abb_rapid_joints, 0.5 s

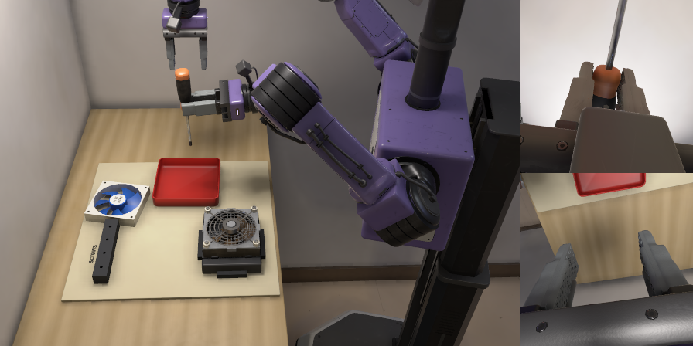R joints 140 7 41 58 8 -113 142, 570 -108 316, 0 1 -100, 97 25 0, 61. L joints 134 1 61 110 -90 -118 -14, 539 0 274, 96 28 -10, -28 96 -2, 27. Torso joints 712. Camera 184 993 948, 14 -76 -64, -98 -20 2
T_ROB_R: MoveAbsJ [140.0,6.5,40.8,57.9,8.3,-112.9,141.8], vmax, fine, tool0;
T_ROB_R: g_MoveTo 61.0;
T_ROB_L: MoveAbsJ [133.5,1.1,60.5,110.2,-90.0,-118.0,-13.6], vmax, fine, tool0;
T_ROB_L: g_MoveTo 26.5;
Set_torso [711.6];

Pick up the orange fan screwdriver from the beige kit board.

T_ROB_R: MoveAbsJ [140.1,6.5,40.8,58.0,8.3,-112.9,141.8], vmax, fine, tool0;
T_ROB_L: MoveAbsJ [133.7,0.8,60.5,110.6,-91.9,-118.0,-15.1], vmax, fine, tool0;
T_ROB_L: g_MoveTo 0.0;
